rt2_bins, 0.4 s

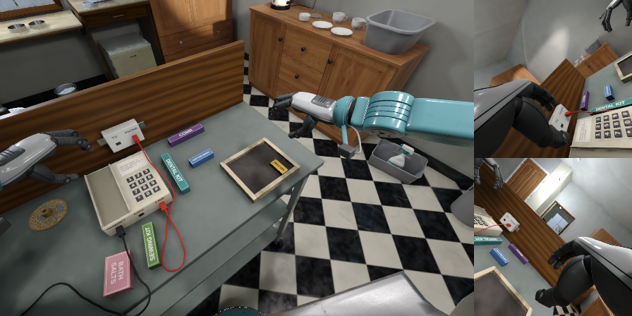R 500 -243 193, 41 28 -87, 71 50 50, 52, tips 15 13 124, 24 80 125, 7 80 125. L 499 240 193, 41 -28 -87, -71 50 -50, 52, tips 15 -13 125, 24 -80 126, 7 -81 126. Base. Camera 128 -20 554, 62 -16 -77, -26 -97 0

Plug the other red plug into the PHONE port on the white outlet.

1 128 128 128 128 128 128 117 128 128 128 128 128 128 128 128 128 128 128 128 128 128 128 116 128 128 128 128 128 128 128 128 128 128 128 128
